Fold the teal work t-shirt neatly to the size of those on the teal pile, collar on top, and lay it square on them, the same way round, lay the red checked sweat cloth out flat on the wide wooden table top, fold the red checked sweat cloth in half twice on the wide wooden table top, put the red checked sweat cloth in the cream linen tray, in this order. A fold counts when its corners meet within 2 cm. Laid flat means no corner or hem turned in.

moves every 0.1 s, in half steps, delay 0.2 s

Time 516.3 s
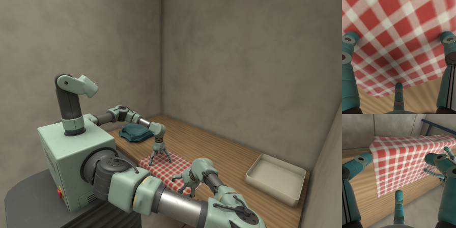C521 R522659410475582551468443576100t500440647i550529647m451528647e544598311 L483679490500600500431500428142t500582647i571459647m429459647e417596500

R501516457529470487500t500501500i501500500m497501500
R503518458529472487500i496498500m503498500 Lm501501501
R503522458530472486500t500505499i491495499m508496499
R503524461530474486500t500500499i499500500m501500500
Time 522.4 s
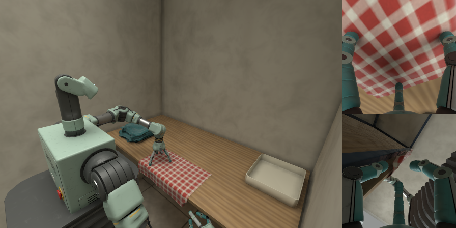C521 R534697394456512589411499455044t500470646i526515646m474515646e506659309 L483679490500600500431500428142t500582647i571459647m429459647e417597500

hold
Li500501500
hold
hold
hold
Li499500500
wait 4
Lm500500499
hold
Li499501501
hold
hold
Lm500500501
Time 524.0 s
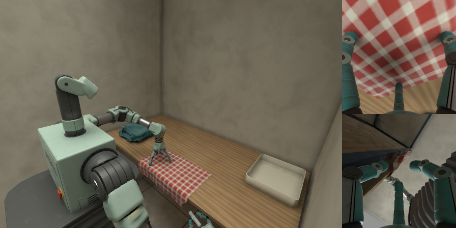C521 R534697395456512589411499455044t500470646i526515646m474515646e506659309 L483679490500600500431500428142t500582647i571459646m429459646e417597500

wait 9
Lm501501500
hold
hold
hold
hold
hold
Li499500500
hold
hold
Li499500501
hold
Lm501500501
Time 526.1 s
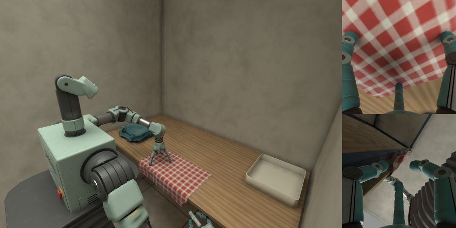C521 R534697394456512589411499455044t500470646i526515646m474515646e506659309 L483679490500600500431500428142t500582647i571459647m429459646e417597500

hold
hold
Lm501501501
hold
hold
hold
Li499501500
hold
hold
Li499500500m501500500
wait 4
